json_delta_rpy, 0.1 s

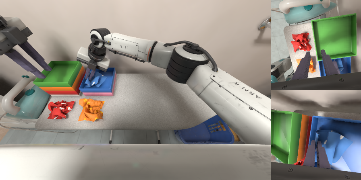R 499 266 962, 3 55 -84, 1 -84 -55, 6. L 419 379 1081, 0 1 -100, 100 0 0, 35. Base. Head 0 55. Camera 142 0 1342, 57 0 -82, 0 -100 0

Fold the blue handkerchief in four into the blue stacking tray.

{"right": {"position": {"x": -0.1, "y": -0.9, "z": 4.5}, "rotation": {"roll": -0.3, "pitch": 0.0, "yaw": 0.0}}}
